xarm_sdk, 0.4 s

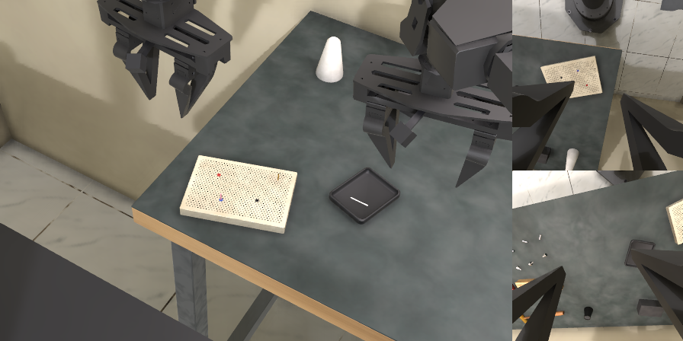R 380 -181 197, 5 -9 -99, -7 99 -9, 66. L 336 102 185, -1 -3 -100, 13 99 -3, 47. Camera -139 -268 732, 59 32 -74, 51 -86 3
right.set_servo_cartesian([379.9, -180.5, 197.5, -174.5, 2.7, -175.6])
right.set_gripper_position(850)
left.set_servo_cartesian([335.6, 101.9, 184.8, -178.1, -0.1, 172.4])
left.set_gripper_position(605)

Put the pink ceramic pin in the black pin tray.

left.set_servo_cartesian([352.1, 74.1, 138.8, -178.8, 0.3, 159.7])
left.set_gripper_position(180)
